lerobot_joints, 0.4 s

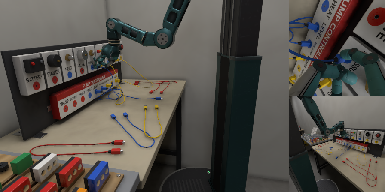R joints 16 18 97 0 -109 0, 564 -141 201, 69 -20 -70, 67 -20 71, 22, tips 0 27 114, 14 8 151, -13 8 150. Torso joints 818. Base. Camera 292 963 372, 3 -95 -30, -100 -1 -5
{"j1.pos": 16.1, "j2.pos": 17.6, "j3.pos": 96.7, "j4.pos": -0.1, "j5.pos": -108.7, "j6.pos": 0.3, "grip.pos": 15, "thumb_x.pos": 0.0, "thumb_y.pos": 27.2, "thumb_z.pos": 113.9, "index_x.pos": 14.1, "index_y.pos": 8.2, "index_z.pos": 151.0, "middle_x.pos": -13.1, "middle_y.pos": 7.5, "middle_z.pos": 149.9, "t1.pos": 817.8, "forward.pos": 0.0, "left.pos": 0.0, "turn_left.pos": 0.0}

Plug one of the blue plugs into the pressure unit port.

{"j1.pos": 16.1, "j2.pos": 22.3, "j3.pos": 88.5, "j4.pos": -0.1, "j5.pos": -105.3, "j6.pos": 0.3, "grip.pos": 5, "thumb_x.pos": 0.0, "thumb_y.pos": 27.2, "thumb_z.pos": 113.1, "index_x.pos": -5.1, "index_y.pos": -3.0, "index_z.pos": 138.4, "middle_x.pos": 4.7, "middle_y.pos": -2.7, "middle_z.pos": 138.4, "t1.pos": 817.8, "forward.pos": -0.2, "left.pos": 0.0, "turn_left.pos": 0.0}
